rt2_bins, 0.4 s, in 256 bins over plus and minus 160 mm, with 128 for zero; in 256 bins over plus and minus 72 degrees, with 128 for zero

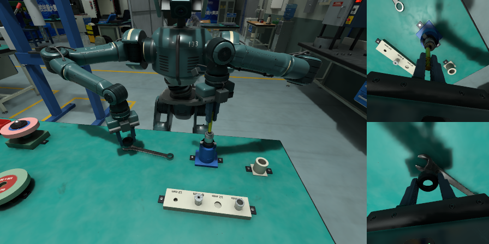R 383 -177 58, 1 1 -100, -61 79 0, 41. L 397 148 210, 1 0 -100, -55 83 -1, 11. Base. Camera 864 106 515, -81 -9 -58, -12 99 1

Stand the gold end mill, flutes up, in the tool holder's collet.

0 128 128 128 128 128 128 186 125 129 128 128 128 128 254 128 128 128
